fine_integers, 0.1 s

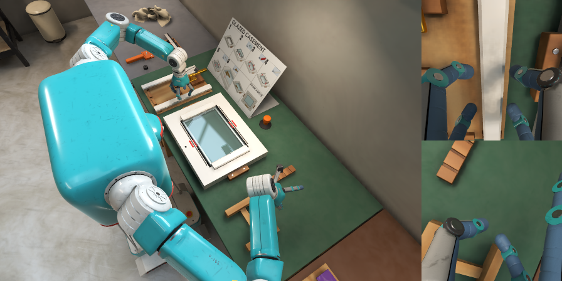R 442 -348 119, 47 -7 -88, -19 -98 -2, 16, tips 0 -14 123, 90 0 114, 0 15 123, -95 0 110. L 365 334 49, 1 -1 -100, 74 -67 1, 58, tips 0 36 123, 36 0 123, 0 -36 123, -36 0 123. Base. Camera 92 -493 967, 25 47 -85, 89 -46 1
44181,-34798,11911,30042,-3035,7700,1554,0,-1434,12295,9001,0,11382,0,1460,12345,-9506,0,10965,36466,33439,4859,28588,12771,81,5848,0,3575,12314,3590,0,12297,0,-3613,12324,-3587,0,12300,0,0,0

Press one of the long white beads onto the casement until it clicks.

44206,-34804,11892,30044,-3035,7698,1526,0,-1441,12294,9411,0,11015,0,1471,12342,-9554,0,10921,36483,33350,4232,28646,12647,71,5833,0,3570,12318,3622,0,12257,0,-3622,12283,-3587,0,12294,0,0,-1
